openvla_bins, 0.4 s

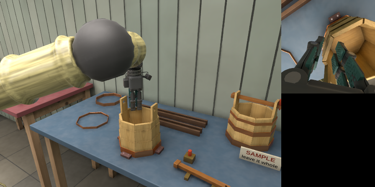R -24 53 946, 2 93 37, 20 36 -91, 29. Camera 563, -3 -93 -37

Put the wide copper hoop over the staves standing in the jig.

122 91 127 130 127 117 42
